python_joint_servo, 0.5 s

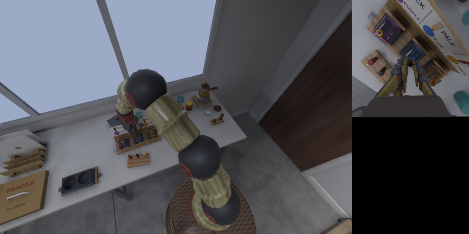R joints -21 33 19 92 0 36 -24, 597 214 956, 0 -1 -100, 71 -71 0, 13. Torso joints 324. Base. Camera 47 165 1807, 55 -25 -80, -41 -91 0
arm.servo_j([-0.363, 0.578, 0.333, 1.603, -0.008, 0.628, -0.417])
arm.gripper.move(0.013)
torso.move(0.324)
base.move(0.000, 0.000, 0.000)

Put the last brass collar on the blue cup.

arm.servo_j([-0.360, 0.587, 0.341, 1.601, 0.002, 0.610, -0.427])
arm.gripper.move(0.009)
